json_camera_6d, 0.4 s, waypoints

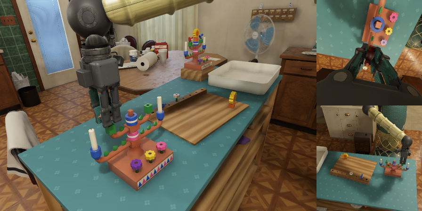R -129 26 500, 5 90 44, 73 27 -63, 19. Camera 436, -5 -90 -44
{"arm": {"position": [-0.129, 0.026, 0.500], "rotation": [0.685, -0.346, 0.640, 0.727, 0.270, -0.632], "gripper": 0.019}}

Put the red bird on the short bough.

{"arm": {"position": [-0.129, 0.031, 0.502], "rotation": [0.676, -0.345, 0.652, 0.736, 0.265, -0.623], "gripper": 0.015}}
